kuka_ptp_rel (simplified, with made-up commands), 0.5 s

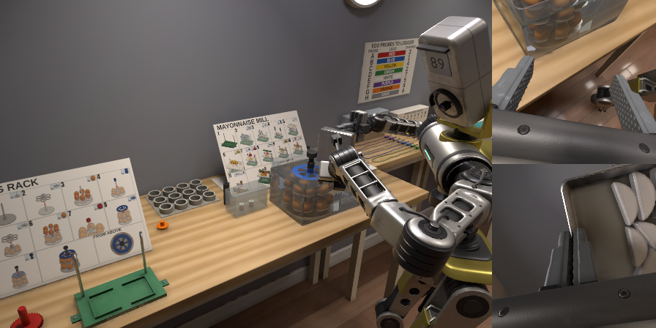R joints 124 122 -123 136 -27 28 17, 358 -263 1174, 69 72 5, 2 5 -100, 2. L joints 90 61 -79 125 -62 53 -29, 358 64 1122, 3 -76 -64, -100 -3 0, 80. Torso joints 453. Base. Camera 400 1079 1617, 20 -89 -41, -97 -22 0

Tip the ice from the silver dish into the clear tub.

R: PTP_REL {A1 9.52, A2 10.03, A3 -10.42, A4 -4.09, A5 7.41, A6 7.59, A7 -9.58}
R: GRIP(0.0)
